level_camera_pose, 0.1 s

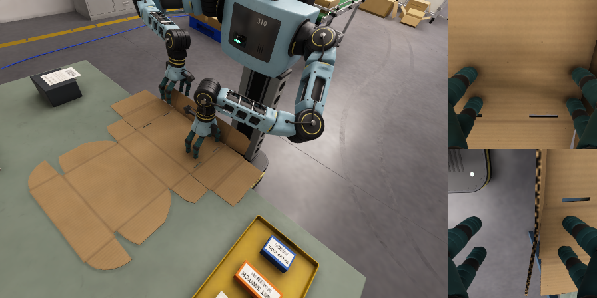R -129 562 750, -7 99 -8, -64 -10 -76, 80, tips 19 -48 131, 19 48 131, -19 48 131, -19 -49 131. L 2 589 514, -1 100 -1, 64 1 77, 94, tips 19 57 131, 19 -53 131, -19 -53 131, -19 58 131. Base. Camera 1404, 10 76 65, 99 -13 0
R468640438493599492436490424080t500500500i500500500m500500500r500500500 L501647378499600499564501577094t500500500i500500500m500500500r500500500 B500500500

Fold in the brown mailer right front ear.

R457639443490599488437485424081i500501500m500501500 L500649378500600500564500577091t500498500i500499500m500499500r500496501
